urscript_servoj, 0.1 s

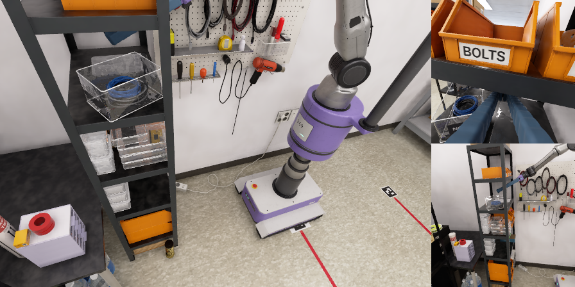R joints 21 24 100 -80 -26 65, 1008 -193 759, 89 11 -44, 13 -99 1, 0. Torso joints 238. Camera 1006 697 1119, -31 -62 -72, -93 35 10
servoj([0.3737, 0.4257, 1.7407, -1.3995, -0.4517, 1.1373])
rq_move(255)
set_torso([0.238])

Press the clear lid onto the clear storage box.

servoj([0.3728, 0.4256, 1.7400, -1.4017, -0.4503, 1.1400])
